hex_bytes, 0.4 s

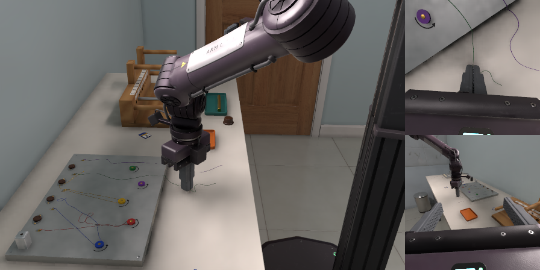R 132 288 1189, -52 7 -85, -85 -10 51, 110. L -34 509 705, -1 100 1, 64 0 77, 1. Base. Camera 1327, 0 48 88, 100 0 0

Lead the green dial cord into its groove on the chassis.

8027FB7FF8008008000007CC8D779F7EB852445F53800800800
